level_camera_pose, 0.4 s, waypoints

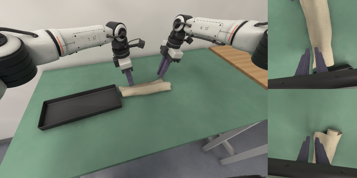R 149 410 487, -19 98 -4, 22 0 -98, 16. L -17 410 426, 18 98 4, 22 0 -97, 16. Base. Camera 452, 0 74 67, 100 0 0
R537602372481598496522500402016 L496603357518598504522500403016 B500500500

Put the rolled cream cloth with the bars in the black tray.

R538600371482598496522500402054 L495600356518598504522500403016
